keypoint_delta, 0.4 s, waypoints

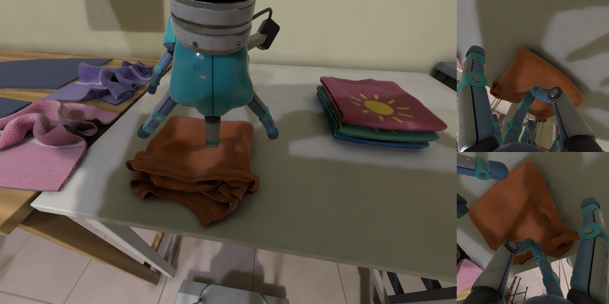R -23 158 185, -8 98 18, 6 19 -98, 0, tips 0 -6 123, 86 0 116, 0 4 124, -90 0 114. L -72 161 304, -7 93 -37, 29 38 88, 0, tips 0 6 122, 86 0 116, 0 -4 123, -88 0 115. Base. Head 9 46. Camera 243, 0 72 70, 100 0 0

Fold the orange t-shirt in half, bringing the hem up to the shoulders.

R467514512518502499512502490t500503498i500500500m500496497r500500500 L525518496494497495497492486t500498499i500500500m500504497r499500499 B500500500
